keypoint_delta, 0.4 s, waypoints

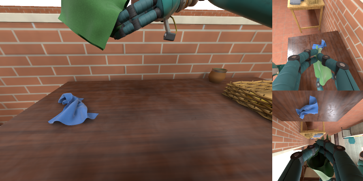R -44 -25 262, -89 43 -16, 18 1 -98, 0, tips 0 -4 147, 12 6 147, -12 7 148. L -93 -140 236, -63 76 13, 18 -1 98, 0, tips 0 7 143, 12 -7 145, -12 -6 145. Base. Head 0 29. Camera 260, 0 48 88, 100 0 0

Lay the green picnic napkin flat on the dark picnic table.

R515449490532552511531551511t500516491i500488495m500487494 L485484506536527491538527490t500493496i500507497m500506497 E500501
